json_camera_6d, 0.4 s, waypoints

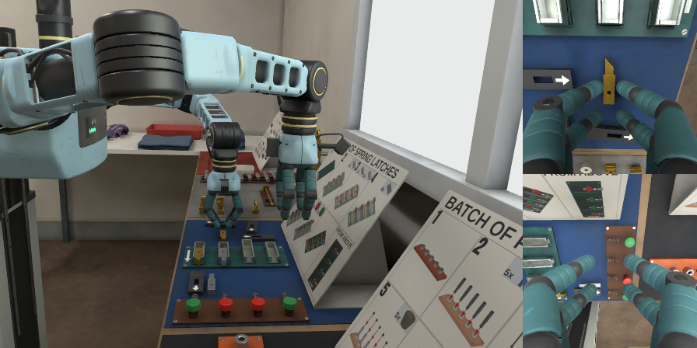R 57 59 737, -5 97 23, 10 24 -97, 29, tips 19 -23 131, 19 23 131, -19 23 131, -19 -23 131. L -99 120 1063, -4 97 24, -99 -2 -11, 13, tips 18 14 131, 19 -15 131, -19 -15 131, -19 15 131. Base. Camera 419, 4 -97 -24
{"right": {"position": [0.057, 0.059, 0.737], "rotation": [0.994, 0.023, 0.108, 0.099, 0.238, -0.966], "gripper": 0.029, "thumb": [0.019, -0.023, 0.131], "index": [0.019, 0.023, 0.131], "middle": [-0.019, 0.023, 0.131], "ring": [-0.019, -0.023, 0.131]}, "left": {"position": [-0.099, 0.120, 1.063], "rotation": [0.107, 0.239, -0.965, -0.993, -0.016, -0.114], "gripper": 0.013, "thumb": [0.018, 0.014, 0.131], "index": [0.019, -0.015, 0.131], "middle": [-0.019, -0.015, 0.131], "ring": [-0.019, 0.015, 0.131]}, "base": [0.000, 0.000, 0.000]}

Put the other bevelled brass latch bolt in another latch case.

{"right": {"position": [0.057, 0.059, 0.737], "rotation": [0.994, 0.023, 0.108, 0.099, 0.238, -0.966], "gripper": 0.029, "thumb": [0.019, -0.022, 0.131], "index": [0.019, 0.022, 0.131], "middle": [-0.019, 0.022, 0.131], "ring": [-0.019, -0.022, 0.131]}, "left": {"position": [-0.098, 0.142, 1.069], "rotation": [0.099, 0.239, -0.966, -0.994, -0.020, -0.106], "gripper": 0.013, "thumb": [0.019, 0.014, 0.131], "index": [0.019, -0.015, 0.131], "middle": [-0.019, -0.016, 0.131], "ring": [-0.019, 0.015, 0.131]}, "base": [0.000, 0.000, 0.000]}
